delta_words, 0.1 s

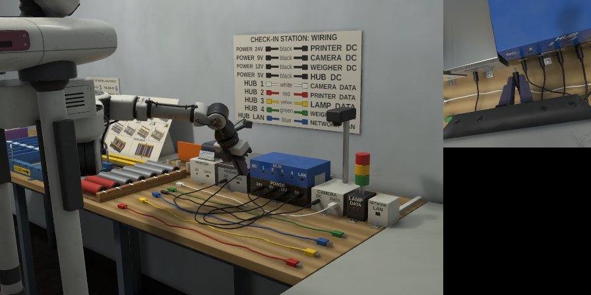R 54 423 1593, 34 87 37, 72 1 -69, 11. Base. Camera 523, -1 21 98, 100 4 0

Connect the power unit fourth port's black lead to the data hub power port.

R right 9 down 2 away 9 tipaway 0 close 11 B500500500
